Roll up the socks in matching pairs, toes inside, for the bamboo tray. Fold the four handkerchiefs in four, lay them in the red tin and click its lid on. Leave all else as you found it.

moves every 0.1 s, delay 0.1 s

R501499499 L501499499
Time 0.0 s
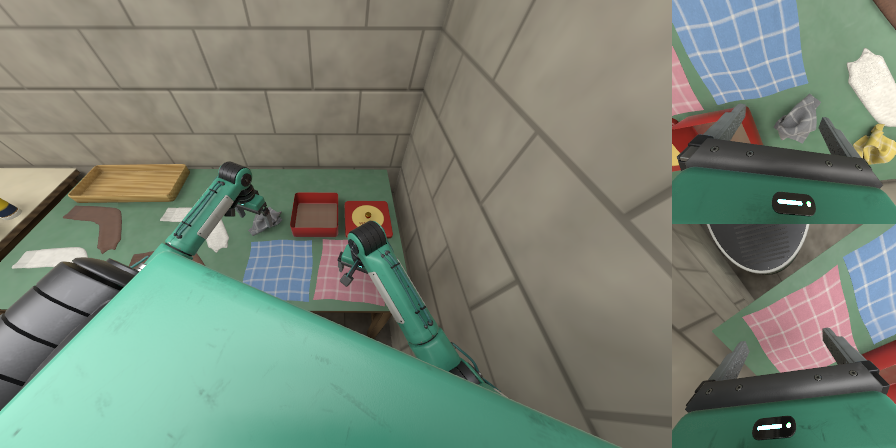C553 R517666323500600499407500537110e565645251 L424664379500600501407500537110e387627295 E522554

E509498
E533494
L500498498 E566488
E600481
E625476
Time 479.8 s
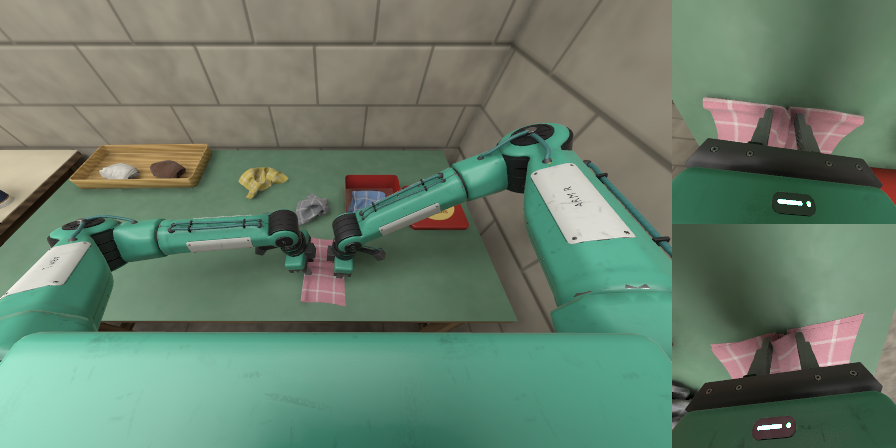C554 R502662324491600500497500400034e588562334 L478661327519598500505499600032e379595306 E500554

hold
L500502499500500500497
hold
hold
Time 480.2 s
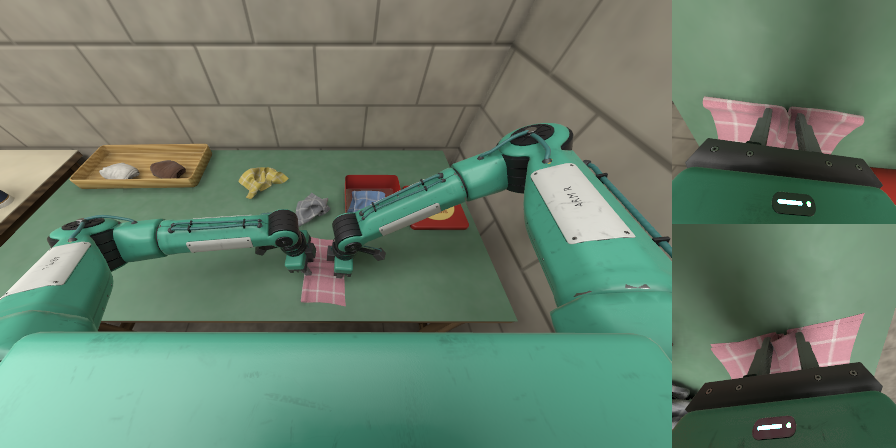C554 R502662324491600500497500400034e588562334 L478661327519598500505499600032e379595306 E500554

L500503499
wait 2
L500502499500500500503
hold
L500503499
L500503499500500500497
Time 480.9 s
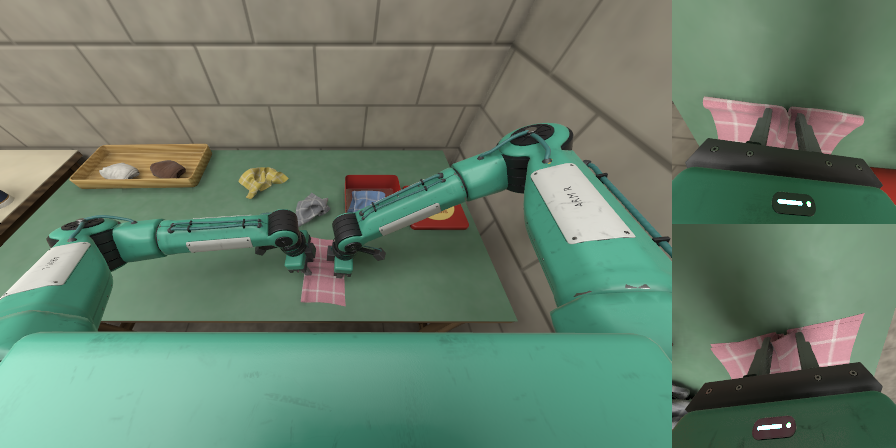C554 R502662324491600500497500400034e588562334 L478661327519598500505499600035e379595306 E500554

hold
L500502499
hold
hold
L500503499
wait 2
R501502500500500500494 L500502499500500500496
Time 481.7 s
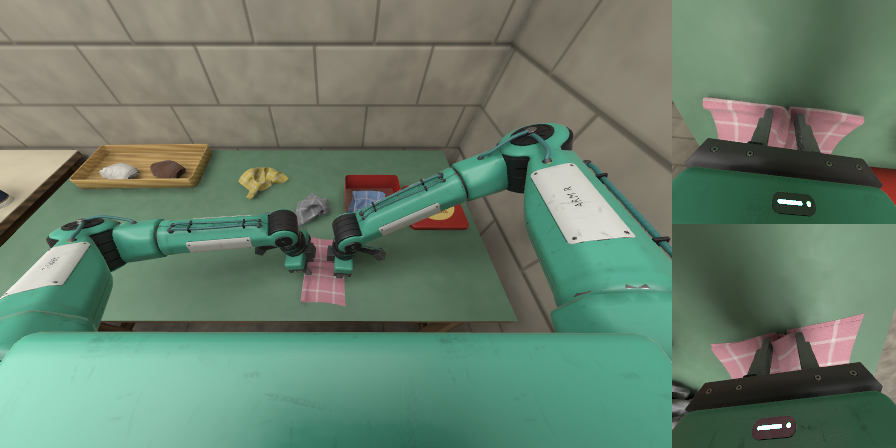C554 R502662324491600500497500400034e588562334 L478661327520598500505499600032e379595306 E500554

hold
L500503499
R501502499500500500497 L500503499500500501497
hold
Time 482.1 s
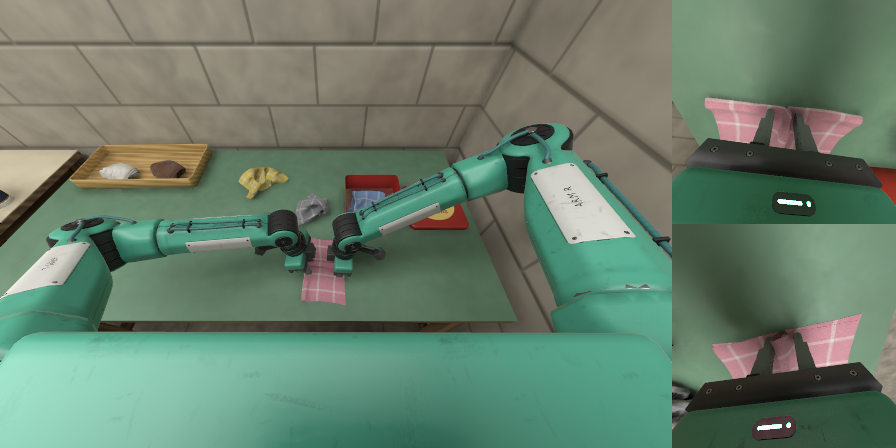C554 R502662324491600500497500400026e588562334 L478661327520598500505499600026e379595306 E500554

hold
R501503499501500500496 L500502499500499500496
R501502499
hold
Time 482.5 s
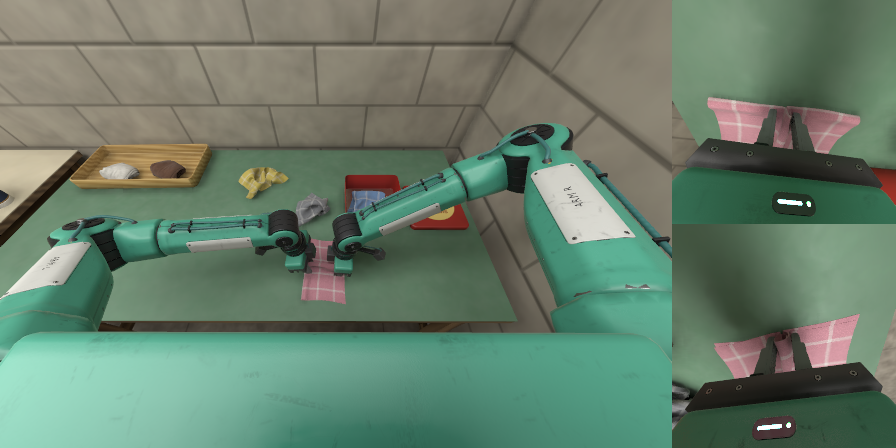C554 R502662324491600500497500400022e588562334 L478661327519598500504499600023e379595306 E500554

L500503498
R501502499500500500494 L500503498499500500494
hold
L500502499500500500500
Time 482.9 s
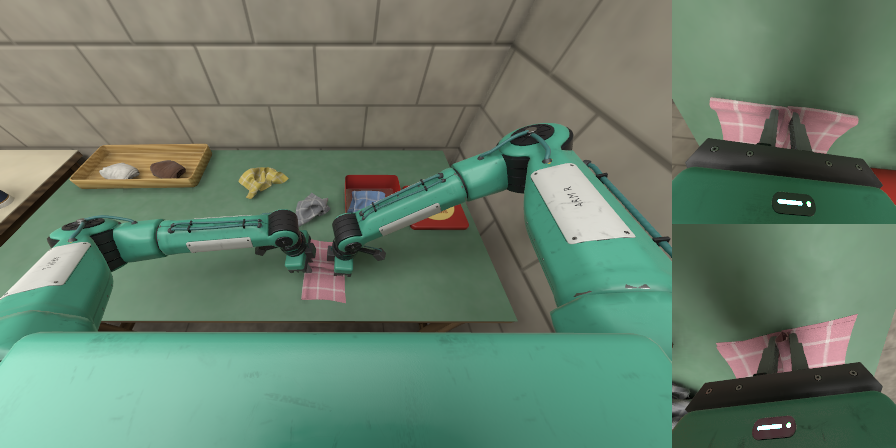C554 R502662324491600500497500400017e588562334 L478661327519598499504500600018e379595306 E500554

hold
R501502499500500500493 L500503499500500500493
hold
hold
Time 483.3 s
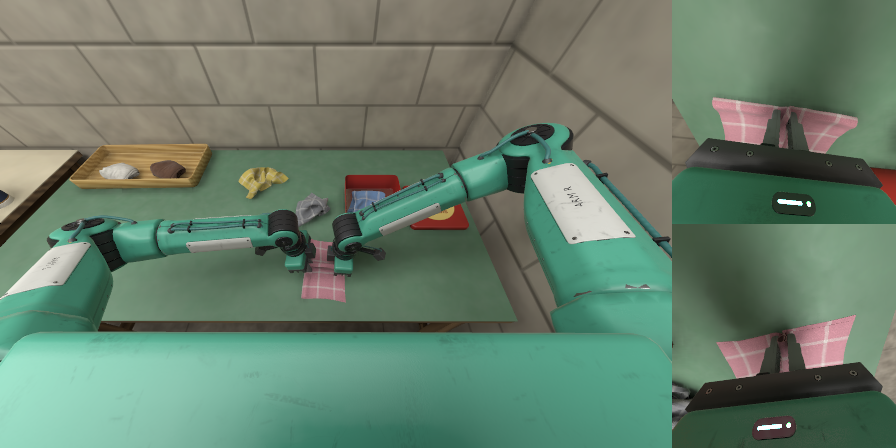C554 R502662324491600500497500400011e588562334 L478661327519598500504499600012e379595306 E500554

L500502499
R501502499500500500494 L500502499500500500494
R501502499500500500494 L500503499500500500494
R501502499500500500495 L500503499
R501503499500500500495
R501502499499500500495 L500502499
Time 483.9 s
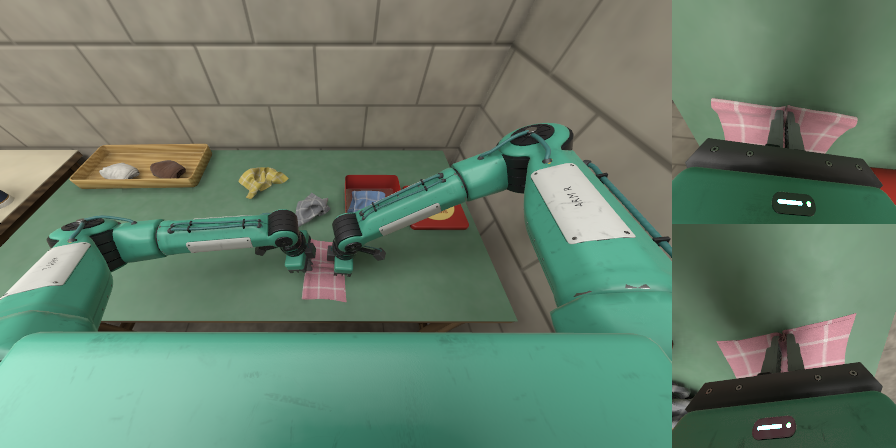C554 R502662324491600501497500400009e588562334 L478661327520598500504499600004e379595306 E500554

hold
R501502499500500500500
L500503499
hold
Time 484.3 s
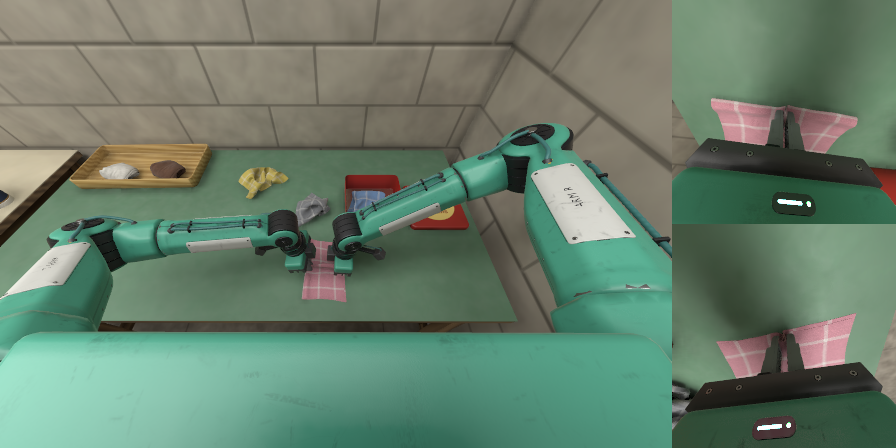C554 R502662324491600500497500400009e588562334 L478661327520598500504499600004e379595306 E500554

hold
L500502499
R501503499
hold
R501502499 L500503499
hold
hold
hold
L500502499
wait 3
L500503499
hold
hold
L500502499
hold
L500503499
hold
hold
L500502499
hold
hold
L500503499
hold
hold
L500502499
hold
hold
L500503499
hold
hold
L500502499
hold
hold
L500503499
hold
hold
L500502499
hold
hold
L500503499
hold
hold
L500502499
hold
hold
L500503499
hold
hold
R501501498500500500510 L500501498500500500505
R501500497500500500508 L500500498500500500508
R500499496 L500499497
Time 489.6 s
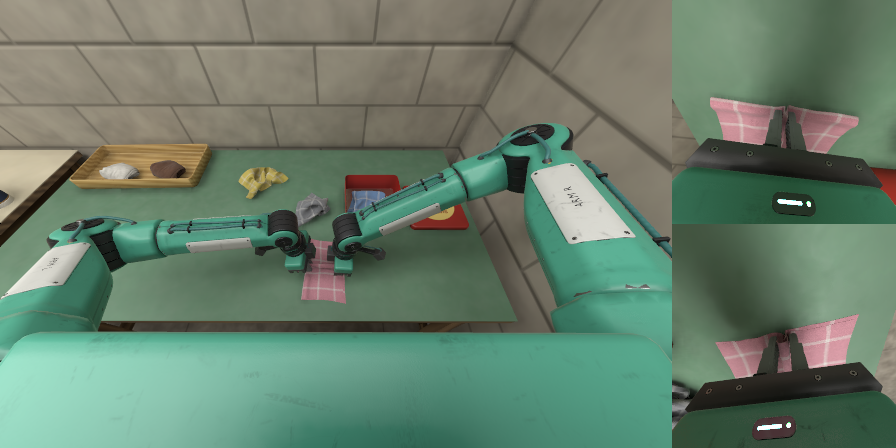C554 R502662324491600500497500400019e588562334 L478661327520598500504499600012e379595305 E500554

R500499496500500500504 L500499496500500501504
R500499496 L500499496
L501499496500500500500
R501501497 L501501498
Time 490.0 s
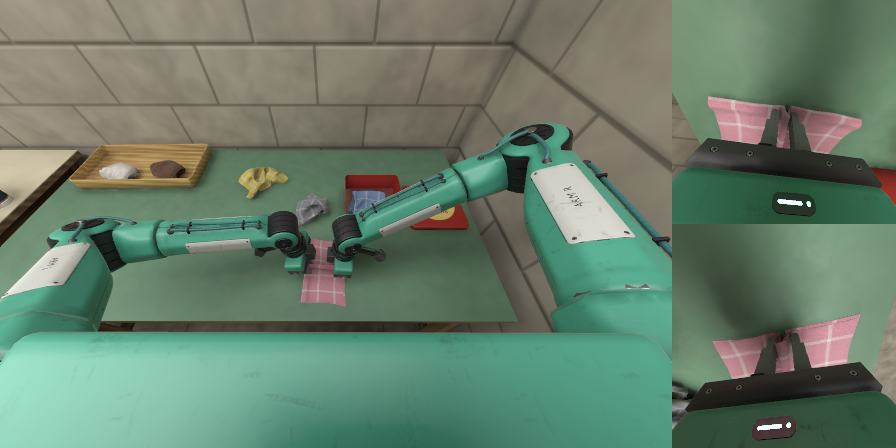C554 R502662322491600500497500400021e588562334 L478661326519598500505500600016e379595305 E500554

R500502498 L500502499
R500502499 L500502499
hold
hold
hold
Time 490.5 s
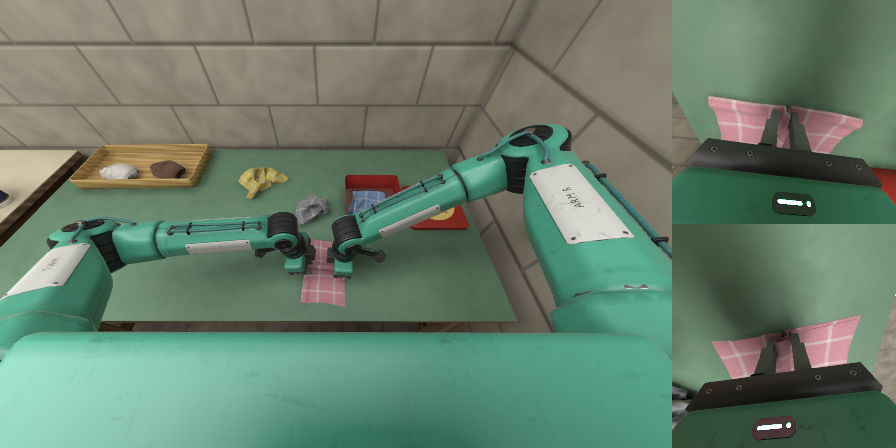C554 R502662322492600500497500400021e588562334 L478661326519598500504499600016e378595305 E500554

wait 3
R501501500500500500496 L500502500500500500497
hold
R500502502500500500496 L500502501500500500497
R500502502
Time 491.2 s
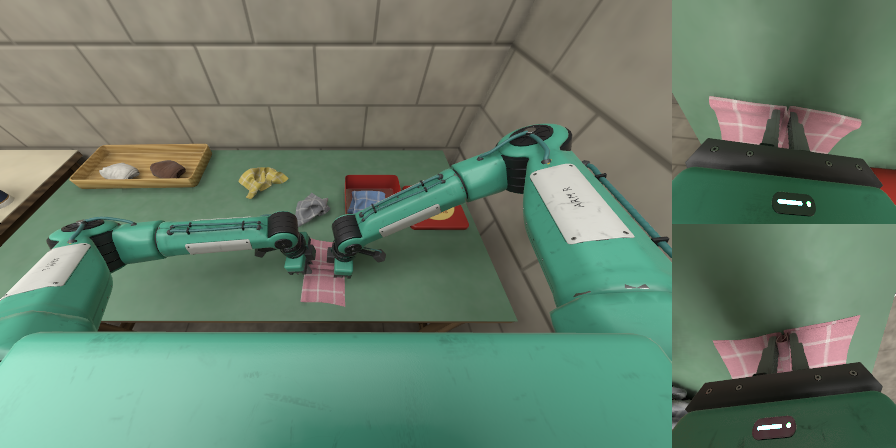C554 R502662322492600500497500400017e588562334 L478661326519598500505499600013e378595305 E500554

R501502502500500500496 L500502501500500500497
R501502503 L500502502
R501501503501500501496 L500502502500500500497
R501502503
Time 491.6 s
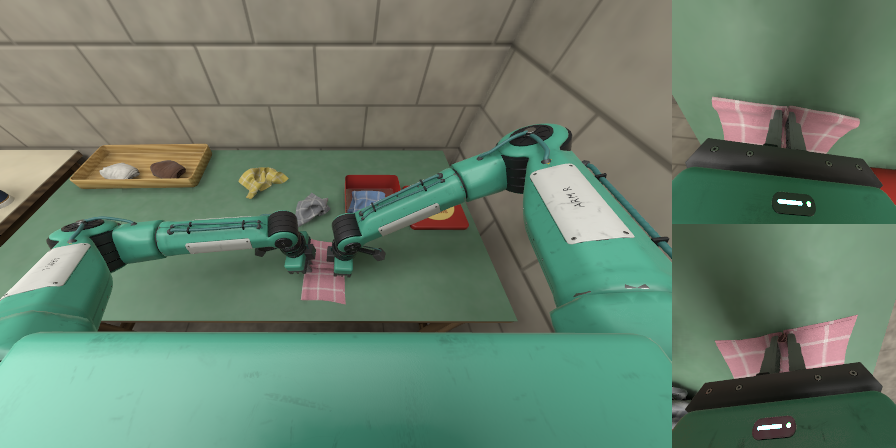C554 R502662323492600500497499400012e588562334 L478661326520598500505500600007e378595305 E500554

R501502502500500500495 L500502501
hold
R501501501 L500502501
L500502500500500501490
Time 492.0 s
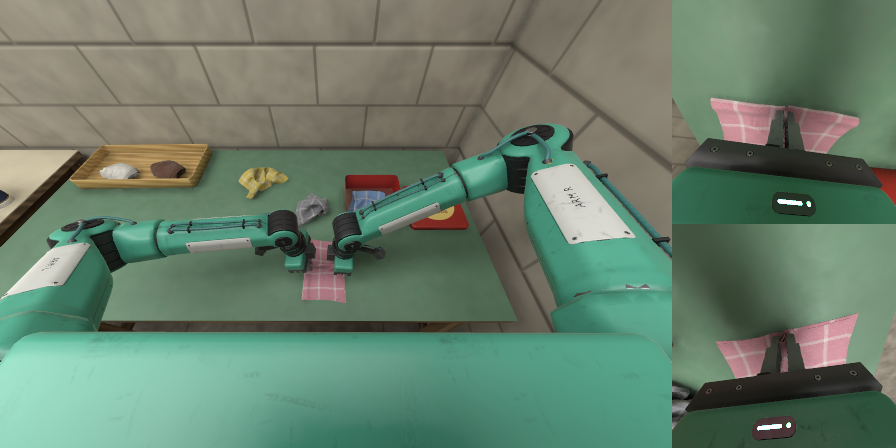C554 R502662324491600500497499400010e588562334 L478661327520598500505500600004e378595306 E500554

R501502501 L500501500
hold
L500502500
R501501500
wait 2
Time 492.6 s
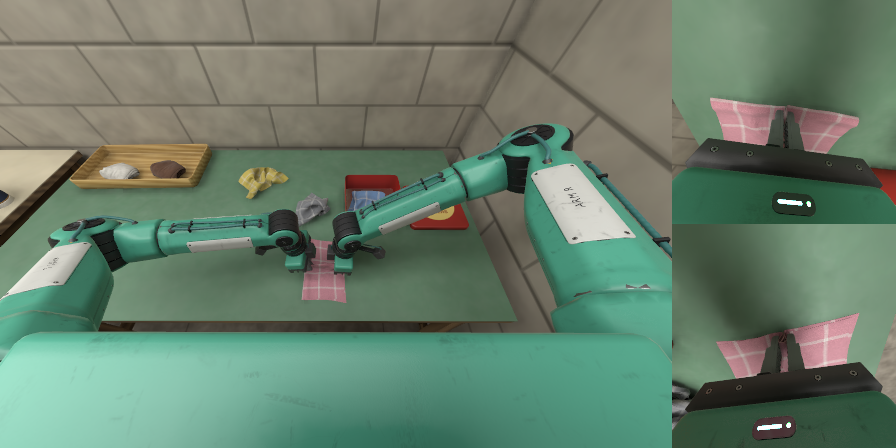C554 R502662324491600500497499400010e588562334 L478661327519598499505500600003e379595306 E500554

R500500499500500500506
R501500499500500500510
R501500499
R501499498501500500493
R500497498
